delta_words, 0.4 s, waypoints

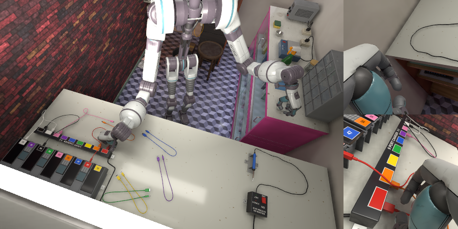R -356 1075 385, -4 99 -10, -92 0 40, 7, tips 24 39 133, 26 78 135, 9 54 93. L 758 900 567, 1 100 0, -54 1 84, 2, tips 24 -42 133, 27 -75 135, 9 -54 93. Base. Camera 1102, 4 86 50, 100 -5 0

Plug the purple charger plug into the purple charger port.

R right 28 up 61 near 9 ccw 23 open 2t500498500i500500500m500500500 L right 0 open 1t500500500i499500499m500500501 B500500500
